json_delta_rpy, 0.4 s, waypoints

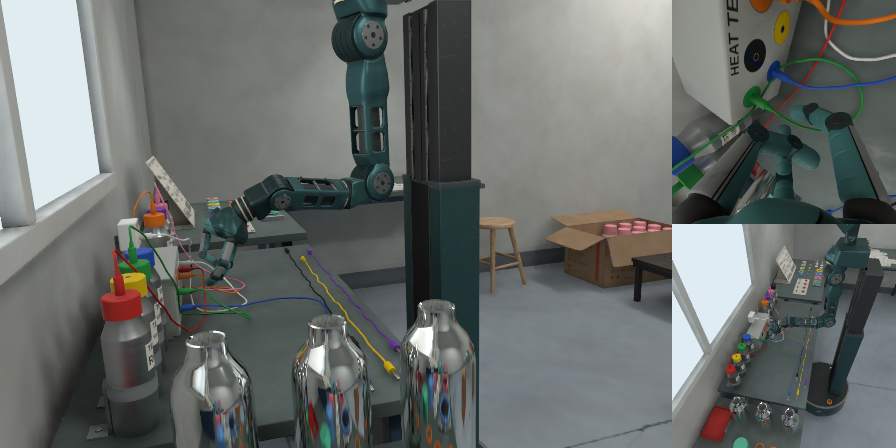R 482 94 109, 47 18 -86, -87 27 -42, 27, tips 0 29 106, 15 9 152, -16 9 153. Base. Camera 497 1277 447, -25 -95 -20, -96 26 -5

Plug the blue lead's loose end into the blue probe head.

{"arm": {"position": {"x": -31.1, "y": 41.1, "z": 49.9}, "rotation": {"roll": 31.6, "pitch": 6.4, "yaw": -13.2}, "thumb": {"thumb_x": 0.0, "thumb_y": -0.6, "thumb_z": -0.7}, "index": {"index_x": -0.2, "index_y": 0.2, "index_z": 0.0}, "middle": {"middle_x": -0.7, "middle_y": 0.4, "middle_z": 0.2}}, "base": {"forward": 0.1, "left": 0.0, "turn_left": 0.0}}
